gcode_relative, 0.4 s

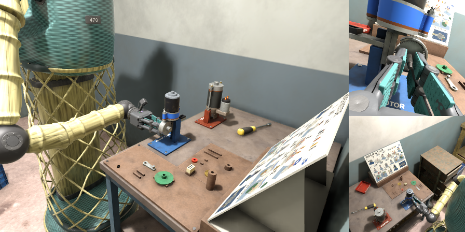R 472 94 61, 100 0 -1, 0 -100 0, 14. Base. Camera 1003 -466 490, -57 69 -43, 75 66 6

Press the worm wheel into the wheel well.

G91 G1 X-8.1 Y-0.3 Z-0.1 A0.0 B0.0 C0.0 S21.7
